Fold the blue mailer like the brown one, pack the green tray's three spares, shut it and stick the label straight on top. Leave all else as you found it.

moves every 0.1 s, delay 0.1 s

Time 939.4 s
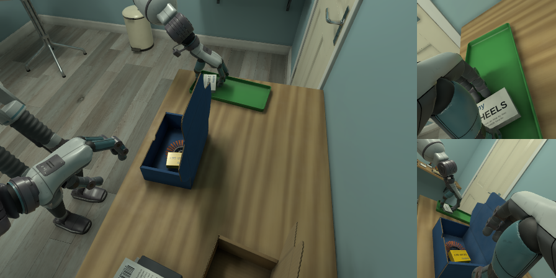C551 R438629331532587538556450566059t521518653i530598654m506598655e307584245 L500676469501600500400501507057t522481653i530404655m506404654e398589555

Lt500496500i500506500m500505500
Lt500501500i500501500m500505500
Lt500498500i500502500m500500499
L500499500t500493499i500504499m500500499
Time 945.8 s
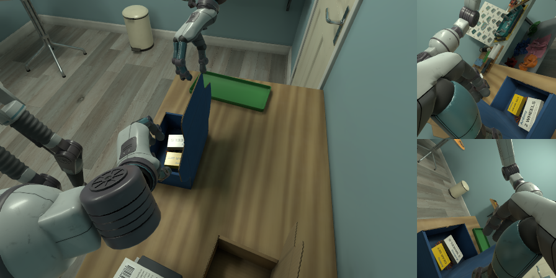C551 R472620334528585545457470585061t521518653i530599654m506599655e368598270 L489619414511589455570525567062t522483653i530401655m506401655e425585526

R510498501497492497500 L515497500495515496500
L505500499
hold
hold
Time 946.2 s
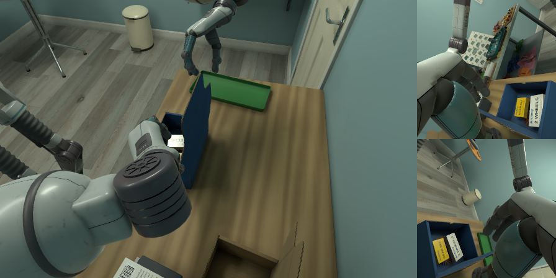C551 R476620334527585545448474581061t521518653i530599654m506599655e373597273 L494617414506585448582526551062t522483653i530401655m506401655e428585520

hold
R501501500
R503502500 L502501499
R503502501 L502501500
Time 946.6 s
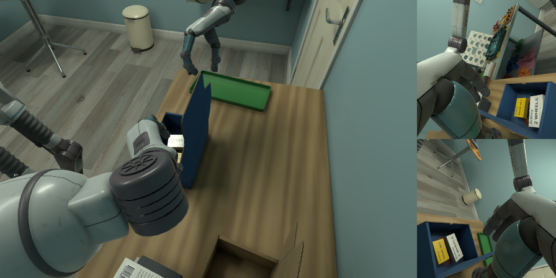C551 R476619334527585544448474581061t521518653i530599654m506599655e373597273 L494617414506585448582525552062t522483653i530401655m506401655e428585520

L501501500
R500500500
hold
hold
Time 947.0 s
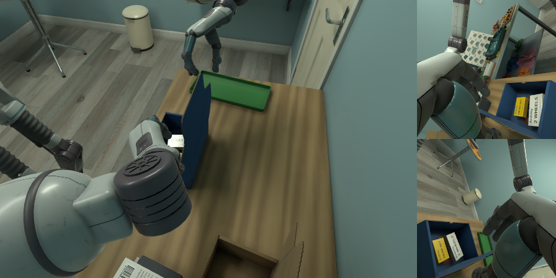C551 R476620334527585544448474581061t521518653i530599654m506599655e373597273 L494618414506585448582525552062t522483653i530401655m506401655e429585520

R504510505i500499500m500499500e502501502 L501510494t499499500i500501500m500501500
R507519510e504505506 L502519489
R509524513e506509510 L503525486
R509523512501500500500e506510510 L504523486499500500500
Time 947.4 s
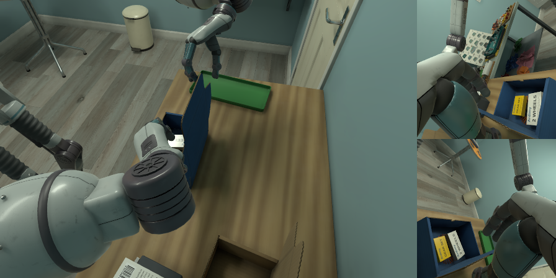C551 R478626337527585545448474581060t521518653i530598654m506598655e375599275 L495624410506585448582526552060t521482653i530402655m506402655e429588516

R508523512e506510510 L503523485
R507522512501503500500e501511507 L501522487500497501500
R502512510501517500500e478513489 L497513492499483501500
R494505507502531501500e454515472 L492506497498469502500
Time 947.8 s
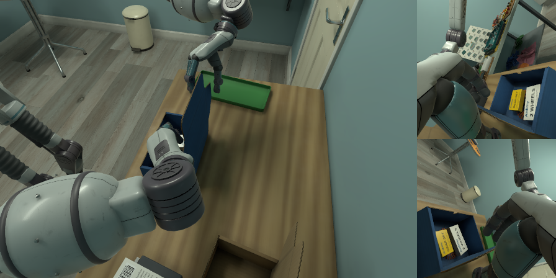C551 R482635342531585543456472586060t521518653i530598654m506598655e374603277 L496633405510585448576527559060t521482653i530402655m506402655e428592516

R487500505504535502500e446513468 L487499501497465503500
R486496506506533502500e451507473 L486494500497468504500
R488499507507530503500t501500500e457504478 L487497498496470506500t501500500
R491501508509529504500e463501481 L489500496494471507500
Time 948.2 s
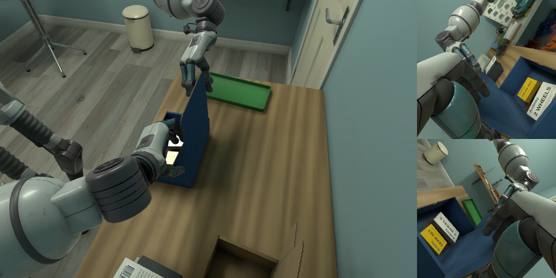C551 R477634344544585529502467594061t520517653i530598654m506598655e354606265 L492632404527585455539533586061t520483653i530402655m506402655e417592534

R493501511511528505500 L489501494492472508500
R492499515512527504500t503501501 L487498491491473508500t503499500
R492497517512522502500 L487497488490477506500m499499500
R494498518511517500500m499502500 L488497486490482505500t504498500e499481509
